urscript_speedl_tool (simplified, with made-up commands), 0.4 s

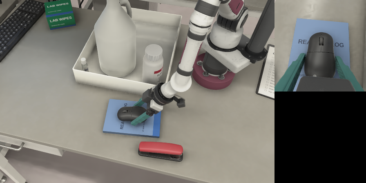R -2 790 504, -54 84 6, 12 0 99, 62. Camera 826, 0 79 61, 100 0 0

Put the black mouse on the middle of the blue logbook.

speedl(in_tool([0.000, 0.001, 0.001, 0.00, 0.00, 0.00]), a=5)
rq_move(0)
